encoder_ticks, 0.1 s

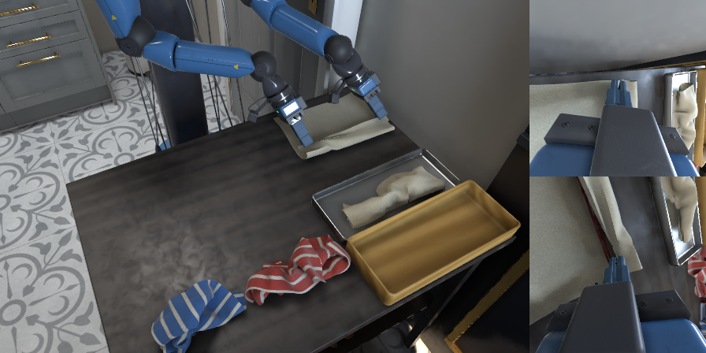R joints -47 4 82 -22 -53 -22, 474 108 32, 60 21 -77, 79 -29 54, 2. L joints 10 -7 94 -20 -50 72, 503 352 29, 55 36 -75, 83 -35 43, 2. Torso joints 704. Base. Camera 1058 -418 790, -54 36 -76, 56 83 -1
1516,2098,2985,1800,1448,1796,2,2166,1966,3115,1821,1484,2871,2,704,0,0,2048

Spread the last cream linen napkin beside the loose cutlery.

1509,2091,2990,1795,1447,1805,14,2167,1958,3119,1814,1489,2873,14,704,0,0,2048
